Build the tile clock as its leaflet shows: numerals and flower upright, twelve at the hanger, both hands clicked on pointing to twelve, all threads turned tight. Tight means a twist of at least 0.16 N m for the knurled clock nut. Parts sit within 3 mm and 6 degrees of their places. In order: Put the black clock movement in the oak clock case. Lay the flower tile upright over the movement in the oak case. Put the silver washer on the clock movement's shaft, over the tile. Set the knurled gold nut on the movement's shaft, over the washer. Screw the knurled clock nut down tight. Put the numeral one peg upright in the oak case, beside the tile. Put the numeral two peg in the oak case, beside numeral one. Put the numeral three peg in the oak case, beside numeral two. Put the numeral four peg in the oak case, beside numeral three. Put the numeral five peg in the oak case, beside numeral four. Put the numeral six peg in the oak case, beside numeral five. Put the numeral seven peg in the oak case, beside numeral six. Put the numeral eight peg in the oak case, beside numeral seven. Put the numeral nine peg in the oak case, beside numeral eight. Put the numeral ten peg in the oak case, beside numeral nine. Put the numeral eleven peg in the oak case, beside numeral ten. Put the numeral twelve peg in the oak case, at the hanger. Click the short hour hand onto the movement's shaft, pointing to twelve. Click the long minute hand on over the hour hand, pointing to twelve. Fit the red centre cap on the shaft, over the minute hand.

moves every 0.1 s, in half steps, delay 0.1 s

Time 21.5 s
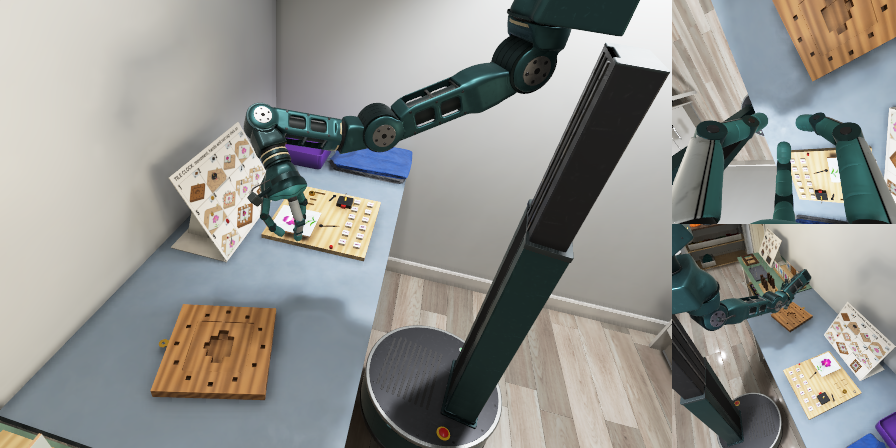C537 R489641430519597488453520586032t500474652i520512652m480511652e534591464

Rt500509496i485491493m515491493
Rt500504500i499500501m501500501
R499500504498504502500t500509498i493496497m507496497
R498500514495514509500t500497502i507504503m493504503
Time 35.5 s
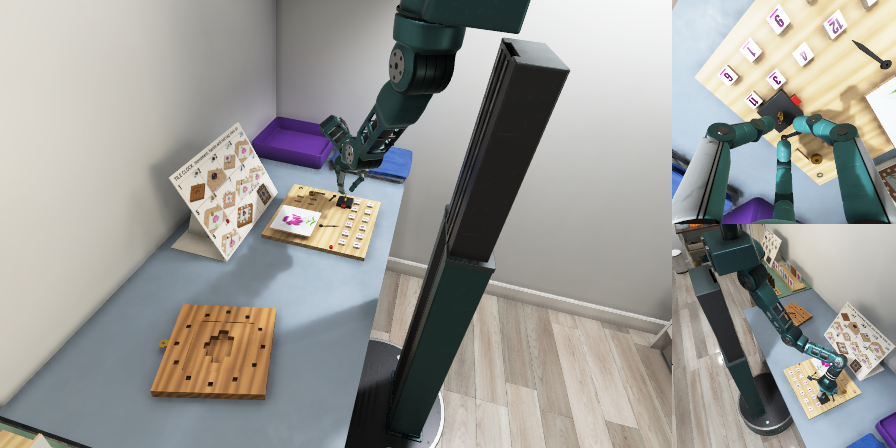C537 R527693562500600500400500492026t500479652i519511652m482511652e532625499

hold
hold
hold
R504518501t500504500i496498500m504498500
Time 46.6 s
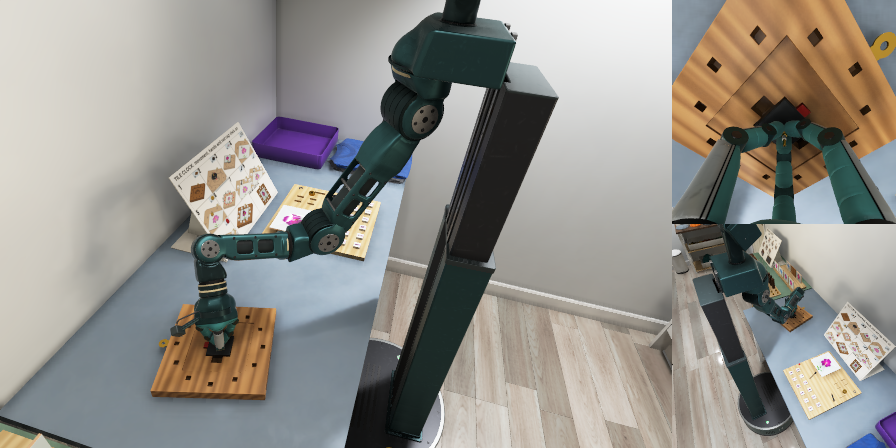C537 R450706398500600501470499595001t500491651i508505652m493504652e506649439

R500522500i477485482
R500528500i477485482
hold
hold
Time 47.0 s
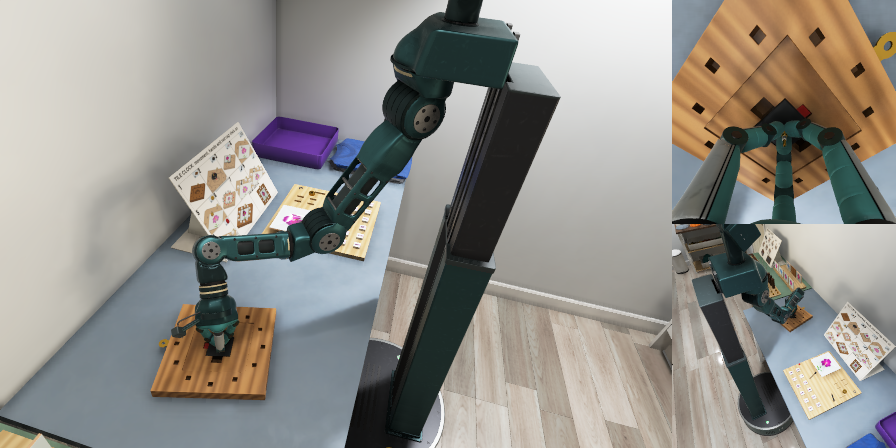C537 R450706398499600501470499595001t500491651i508505651m493504651e506648438

hold
R500510502
R500498502
R500496500
hold
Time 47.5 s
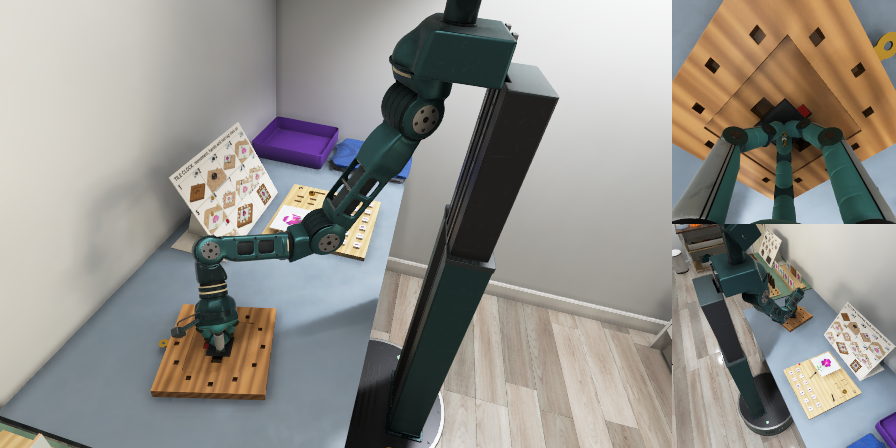C537 R450706398500600501470499595001t500491651i508504651m492504651e507649439

hold
R500482502
R500466500
R498458498
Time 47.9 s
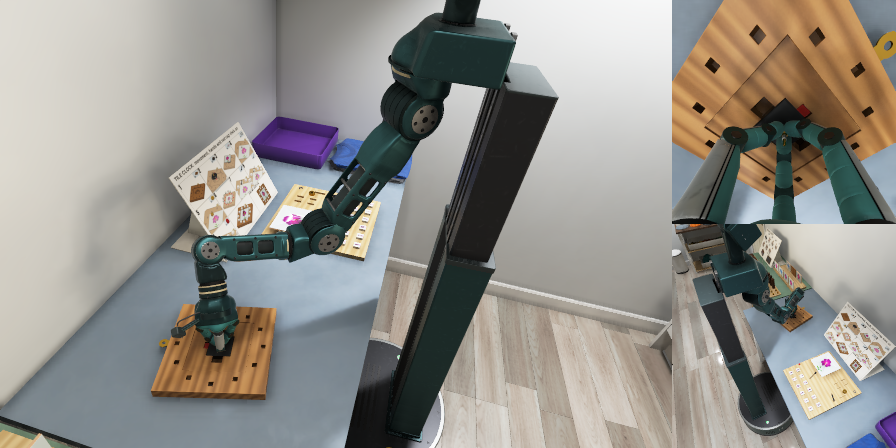C537 R450705399500600502470498595001t500491651i508505652m492504652e507649439

R500460500
R500466500i475486481
hold
hold
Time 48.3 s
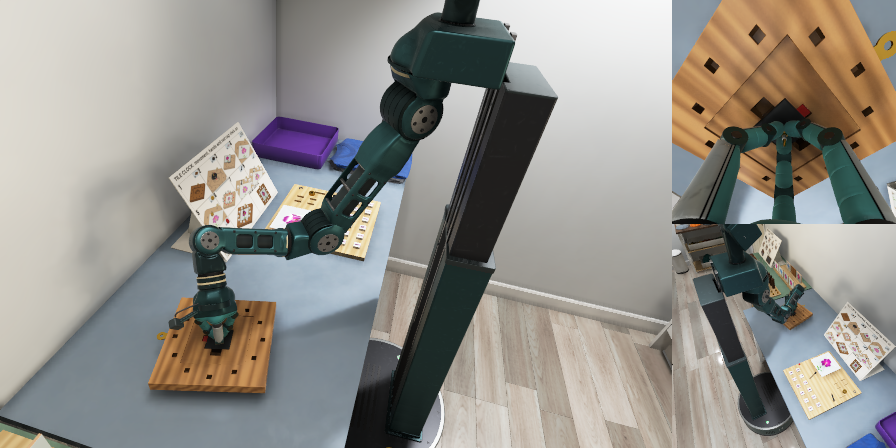C537 R450698398499600501470499595001t500491651i508505652m492504652e506648438

hold
hold
R502492502
hold
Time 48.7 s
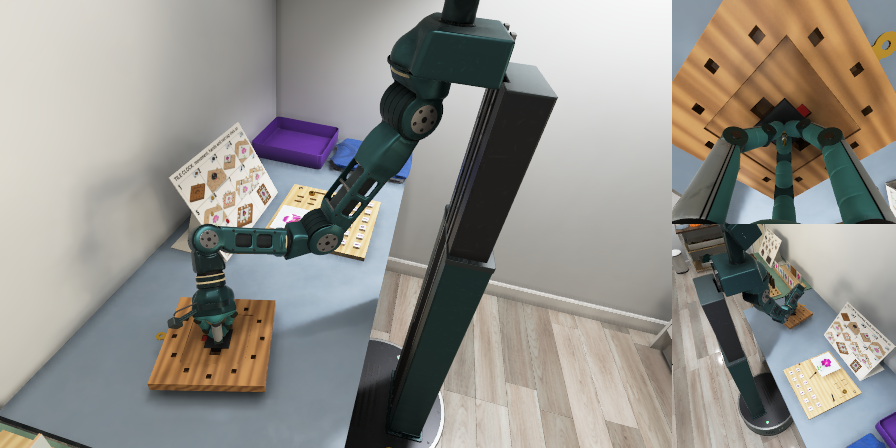C537 R450698398500600501470499595001t500491651i508505652m492504652e506648438

R502500502t500510495i487492492m513492492
Rt500501500i499500500m501500500
R500498500t500499500i501500500m499500500
Rt500499499i501501499m499501499
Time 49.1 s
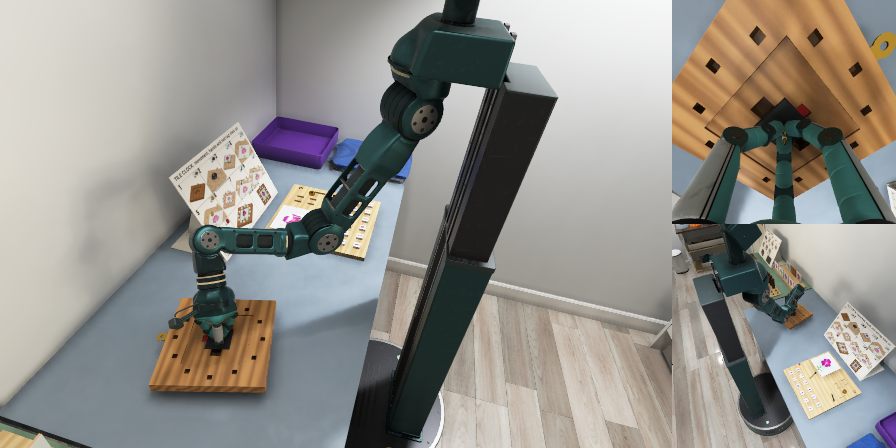C537 R450699398500600501470499595004t500490652i509505653m491505653e506648438

Rt500497500i503502500m497502500
Rt500492500i507504500m493504500
Rt500490501i508505501m491505501
hold
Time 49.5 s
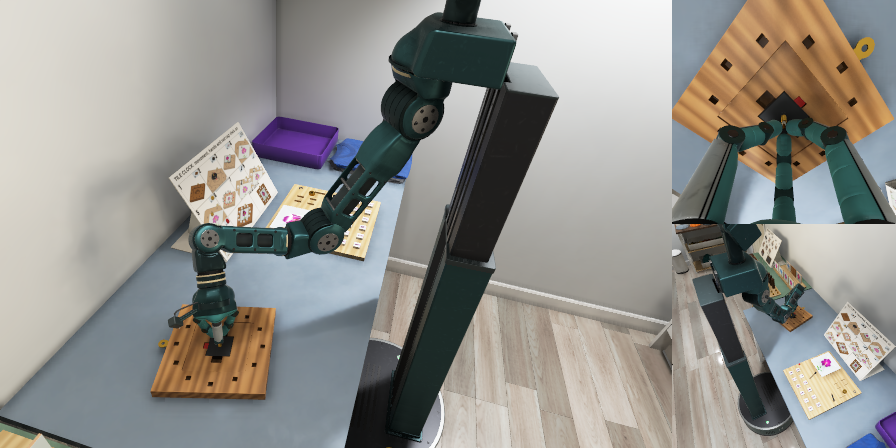C537 R450698398499600501470499595013t500485651i513507652m487507652e506648438

hold
Ri502501500
hold
hold
R500502500
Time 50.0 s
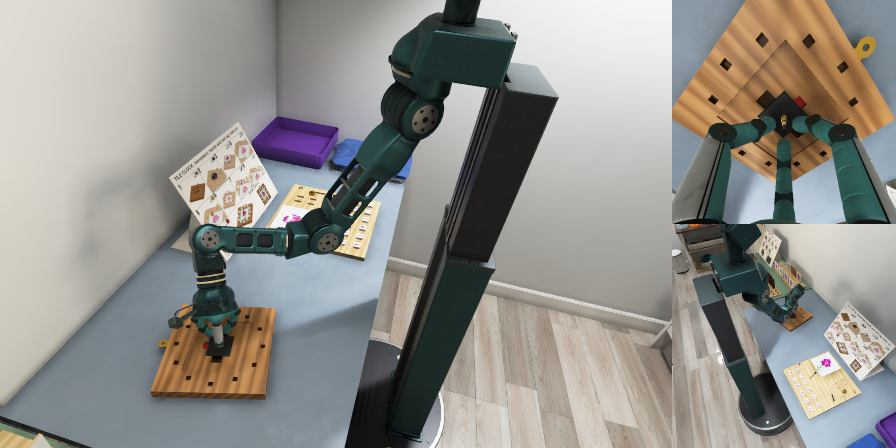C537 R450699398499600501470499595025t500479652i518511653m482510653e506648438

hold
R502488500
R502464500
R501446508500504500500
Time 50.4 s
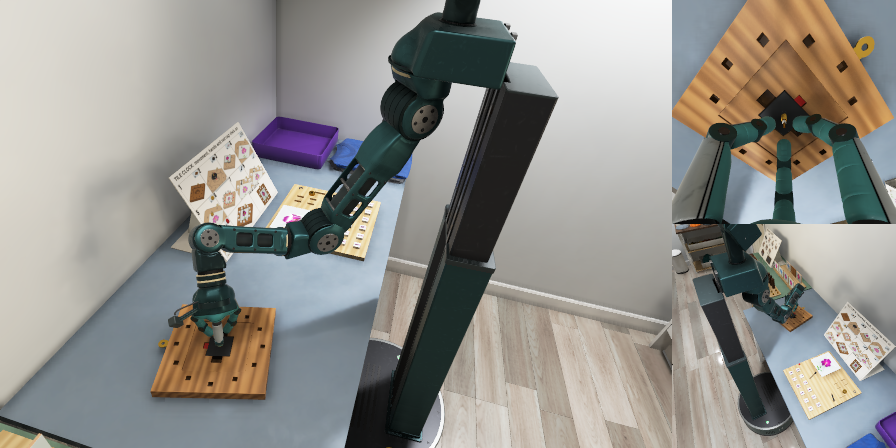C537 R450695398499600501470499595025t500479652i518511653m482510653e506648438

R505440524500508500500
R513450555498516498500
R524468594498528498500
R531486619500536498500
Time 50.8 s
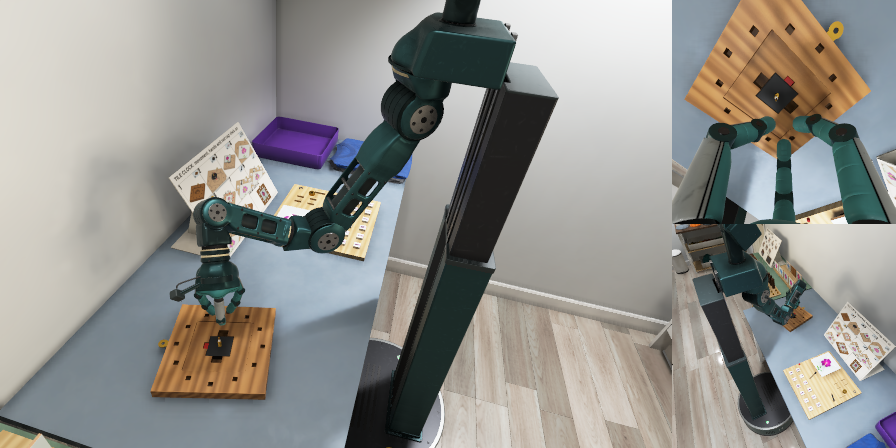C537 R453685410500600500482500598025t500479652i518511653m482510653e509651444

R534496629500540500500
R534500629500542502500
R534502627499544504500
R534502627499544504500
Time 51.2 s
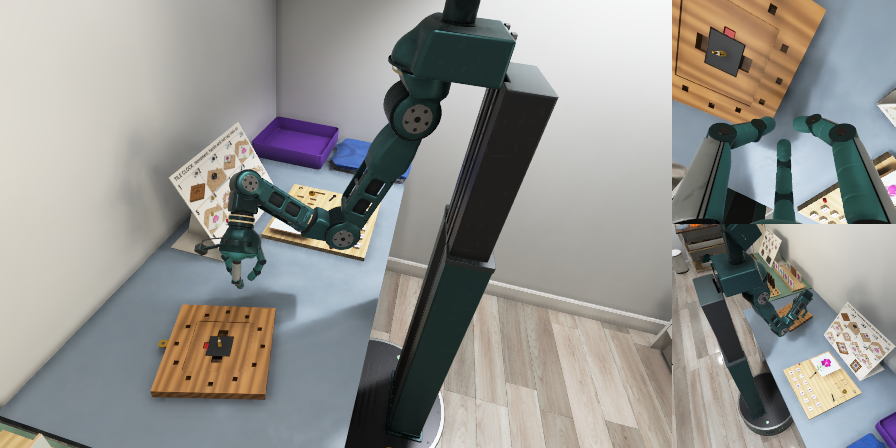C537 R460684438497600498513502599025t500479652i518511653m482510653e522657455

R534502629500544504500
R532502629502544504500
R532502629502544504500
R532502627504544503500
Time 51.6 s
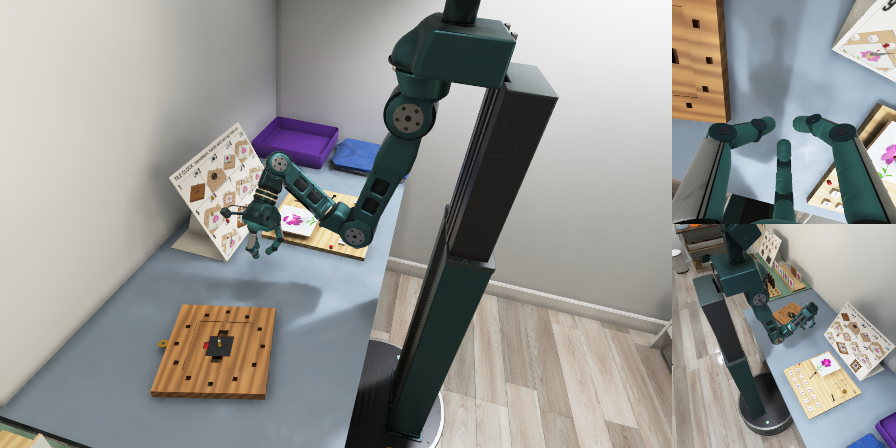C537 R467684466493600499545504589025t500479652i518511653m482510653e533660461

R534502627504544503500
R532502629504542501500
R532500629502540500500
R532502629501538496500
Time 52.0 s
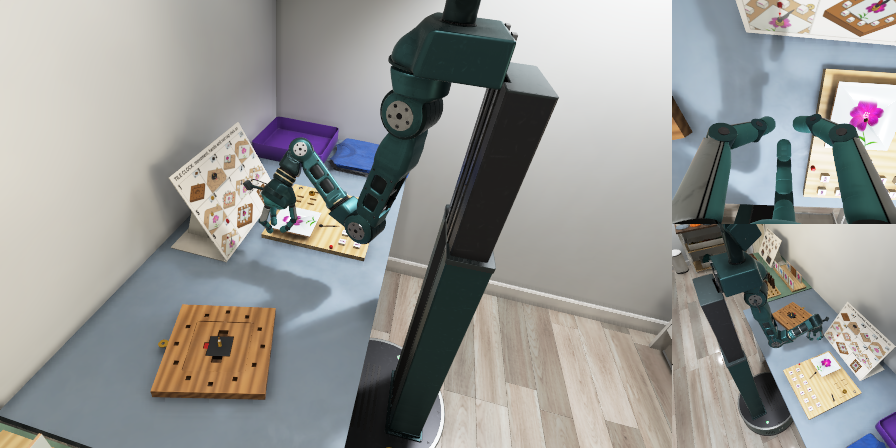C537 R475684493492600502571504571025t500479652i518511653m482510653e535660467

R530508629499534492500
R527520622497528490500
R525540604497522490500
R517550572497514492500
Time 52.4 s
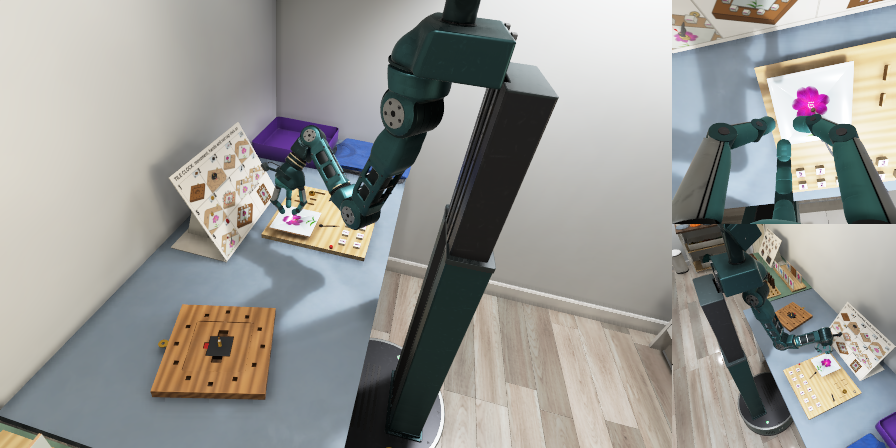C537 R481689519498600500584501554025t500479652i518511653m482510653e532657478

R509548537500508496500
R504534514
R502516502
R500504500
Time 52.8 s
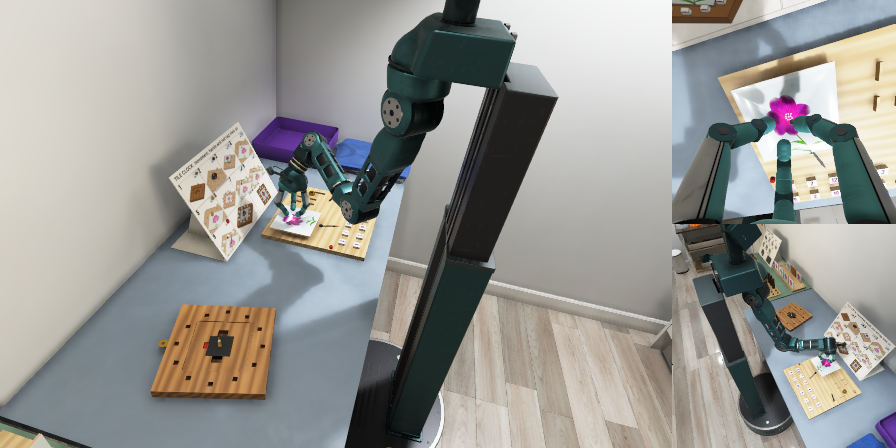C537 R483696524500600500586500551025t500479652i518511653m482510653e532656480

hold
hold
Rt500495502i504502501m496502501
Rt500473505i523513504m477513504
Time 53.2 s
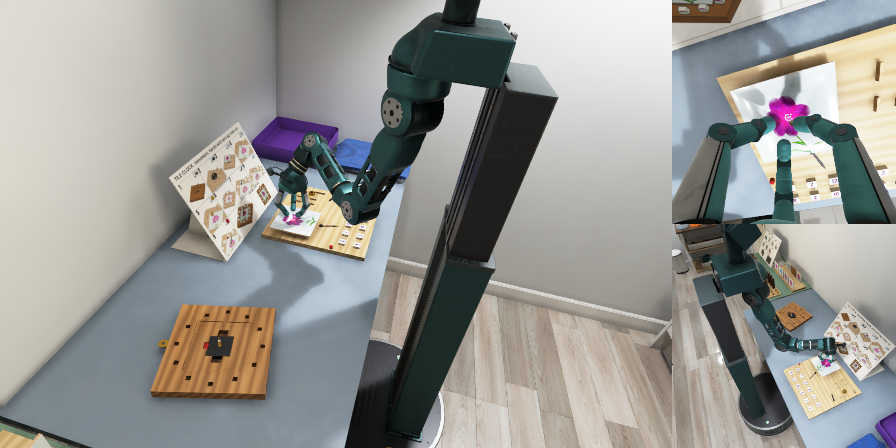C537 R483696524500600500586500551027t500478653i519511653m481511653e532656479

Rt500441499i551529499m449529499
Rt500429487i565537487m437537488
Rt500448483i553531480m447531480
Rt500470483
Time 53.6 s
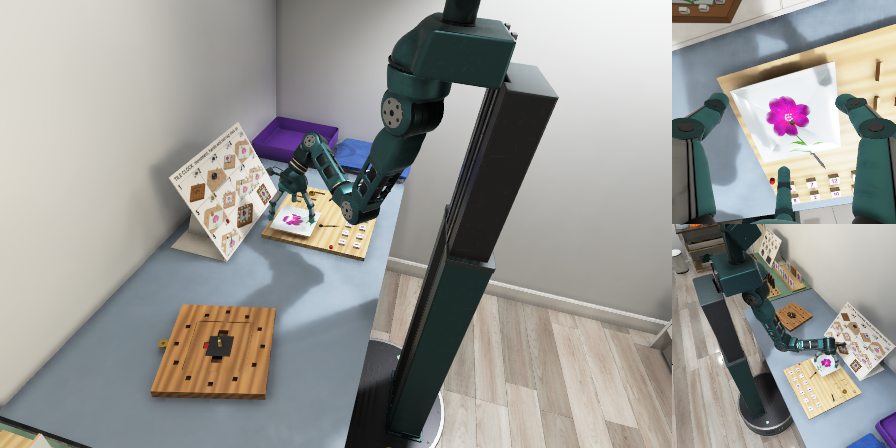C537 R483696524500600500586500551148t500405645i583548646m418547647e532656479

Rt500488491
Rt500494495
Rt500498497
Rt500499498
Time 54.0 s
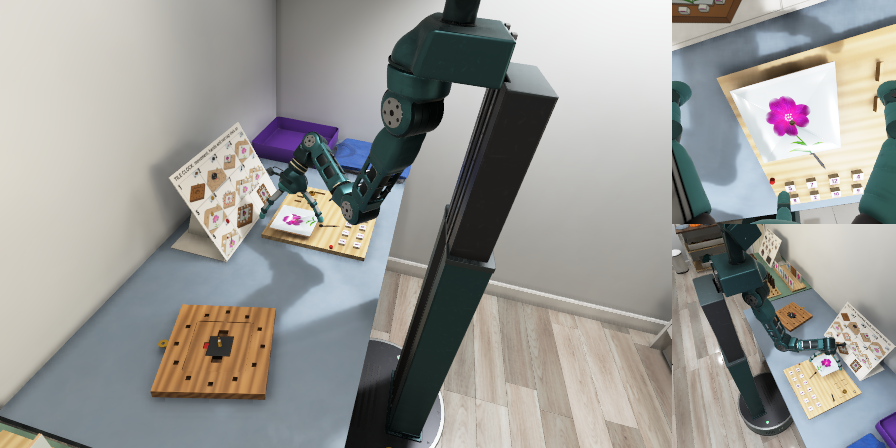C537 R483696524500600500586500551148t500393637i594554638m406554638e532656479

Rt500502501i499500500m501500500
R500516500t500506505i495497503m505497503
R500540500t500505504i495497503m505497503
R500550498t500504503i495497503m505497503
R500544498t500503503i496497503m504498503
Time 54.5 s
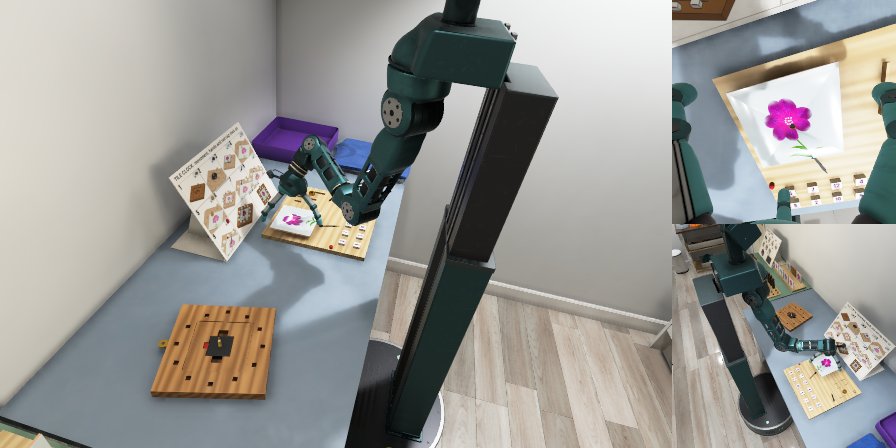C537 R483701524500600500586500551148t500398640i589551641m411551641e533657478

R500530500i497498503m503498503
Rt500499500i499499501m501499501
Rt500506502i491495505m509495505
R500500500t500502501i499500500m501500500
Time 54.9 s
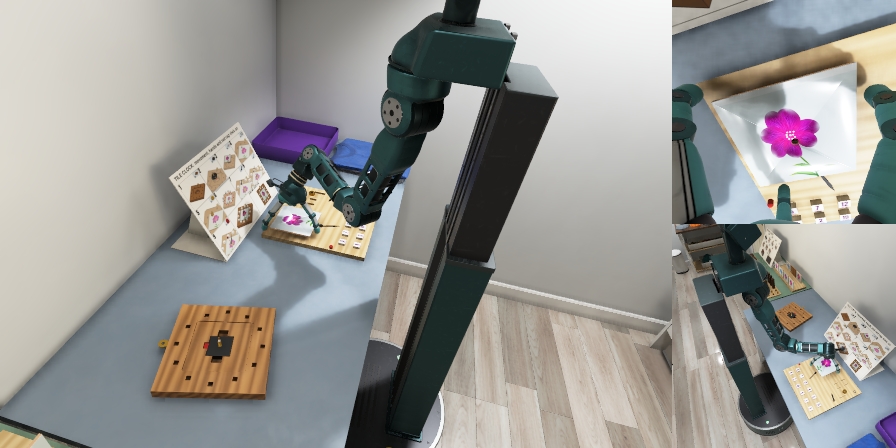C537 R482707524500600500586500551148t500400642i585549643m415549643e533657478

Rt500499500m499501500
Rt500502502i499500502m501500502
Rt500504503i498499502
Rt500505504i497498503m505497504
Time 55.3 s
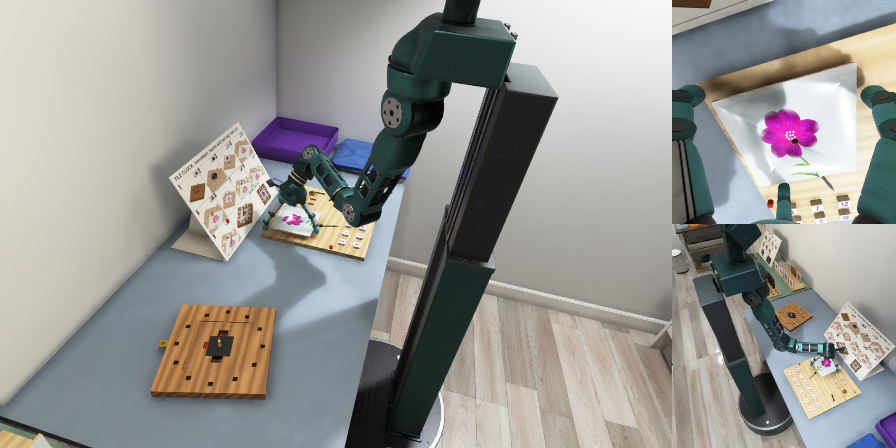C537 R482707524500600500586500551148t500404645i582548646m418548646e533657478

Rt500504503i496498503m505497504
Rt500504503i496498503m505497504
Rt500504502i496498503m502499500
Rt500501501i499500500m501499500
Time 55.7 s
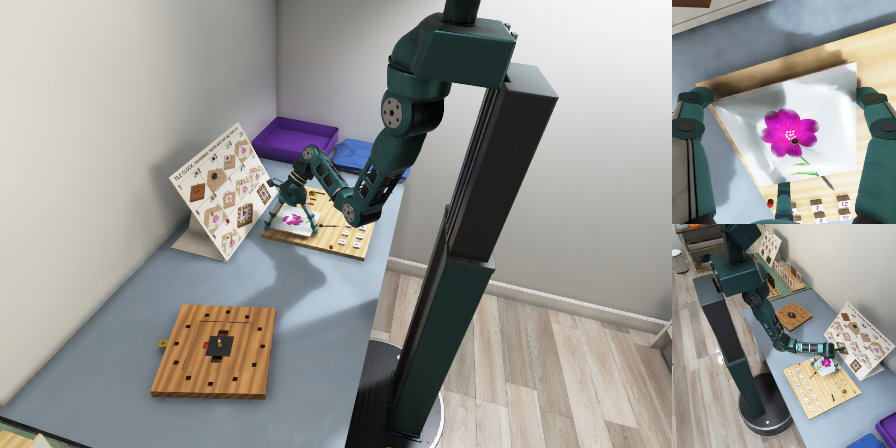C537 R483707524500600500586500551148t500408649i579546649m421546648e533657478

Rt500504501i493496503m510494505
Rt500509503i486492506m518490508
Rt500514504i481489507m524486508
Rm522487507
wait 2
R497474494
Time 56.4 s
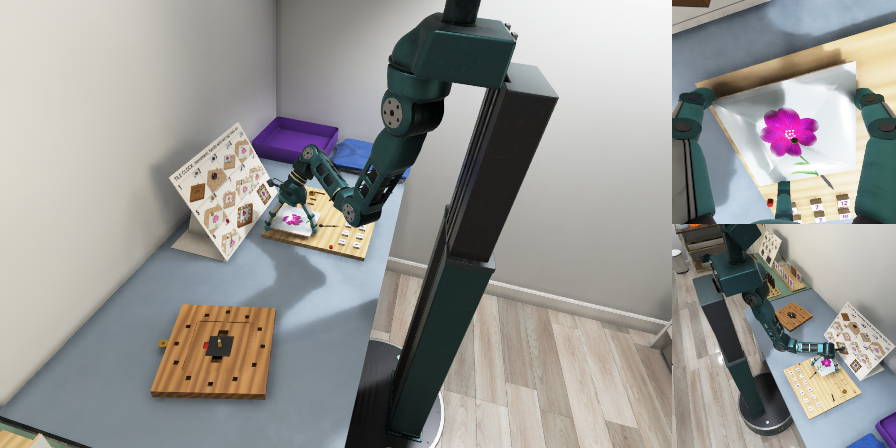C537 R483707524501600500586499551148t500409648i577545649m423545650e533657478

R494446483
R485440447500496502500
R476448406500494500500
R469466381500492500500
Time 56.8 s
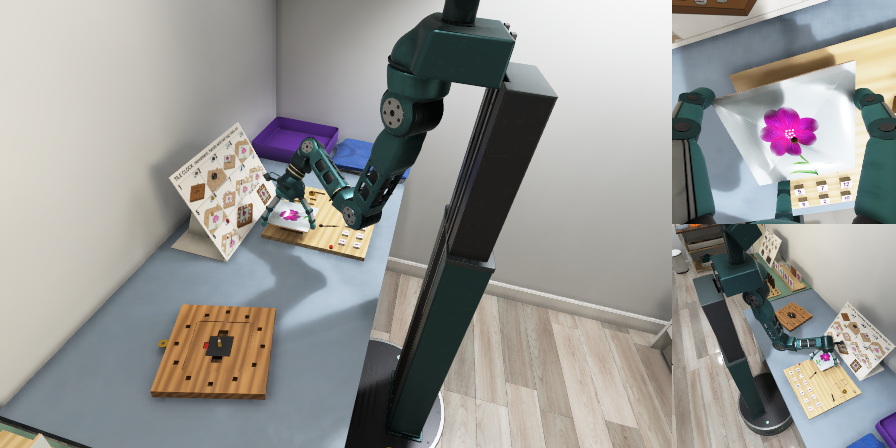C537 R479695512500600501585500553148t500409648i577545649m423544650e534658473

R466486371498492500500
R466498371498492500500
R464500371498492500500t500514505i484489506m519488507
R464500371498492500500
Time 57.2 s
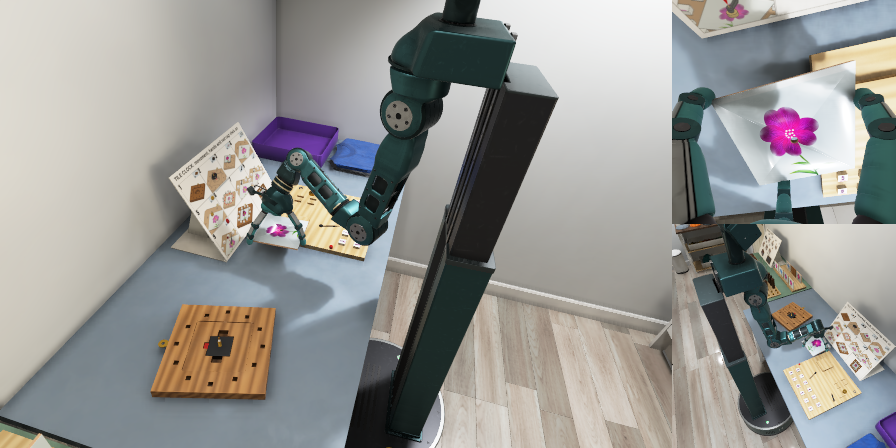C537 R472694484500600500581500558148t500409648i577545649m423544650e538661462

R466500369498492500500i484489506m519488507
R466500369500494500500i484489506m519488507
R464498369500494502500i484489506m519488507
R462498372498492502500i484489506m519487507
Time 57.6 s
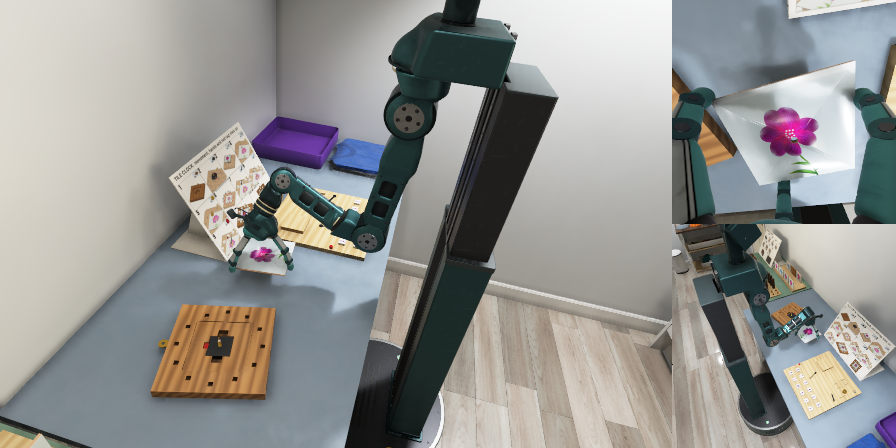C537 R464694455500600501578499562148t500409648i577545649m423544650e538661457

R464498371498492500500i484489506m519487507
R464500369498492500500i485489506m519487507
R462500370498492502500t500515505i485489506m519487507
R462500370498492502500i485489506m519487507
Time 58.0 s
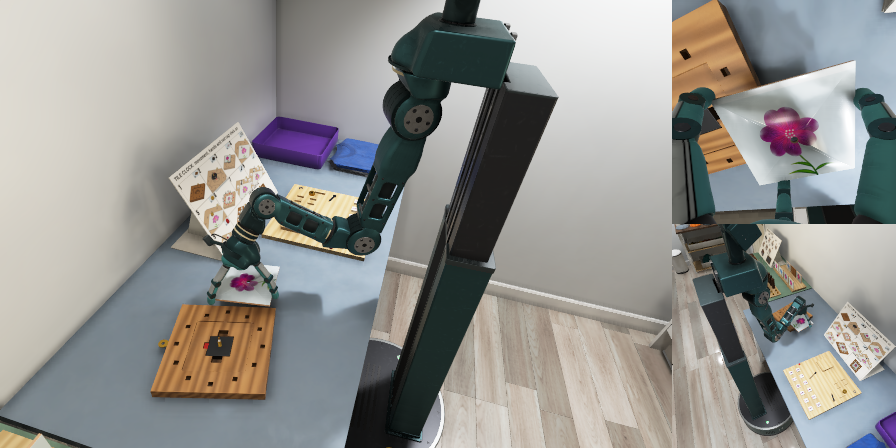C537 R456694427500600501574499567148t500409648i577545649m423544650e530659451

R464500371498492500500i485489506m519487507
R467506379498492500500i485488506m519487507
R469512393498494502500i485488506m519487507
R479520426498496502500i485488506m519487507
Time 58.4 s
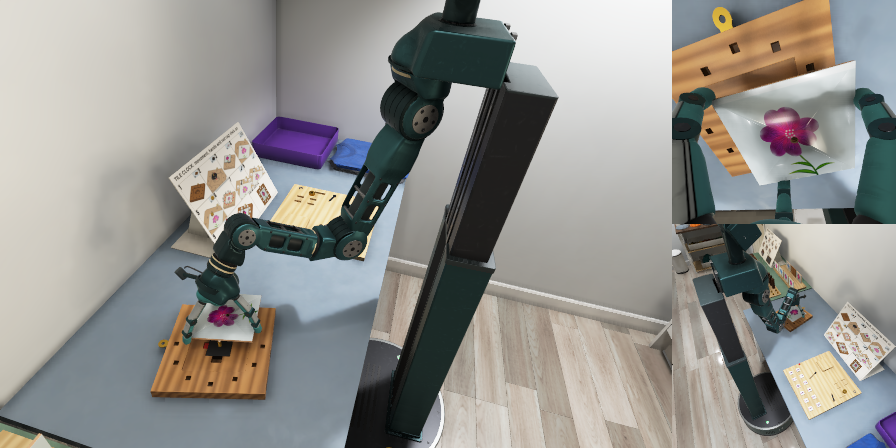C537 R449696401500600501571499571148t500409648i577545649m423544650e519655441

R487524459i485488506m519487507
R494516485i485488506m518487507
R498504498i485488506m518487507
R498500502i485488506m518487507
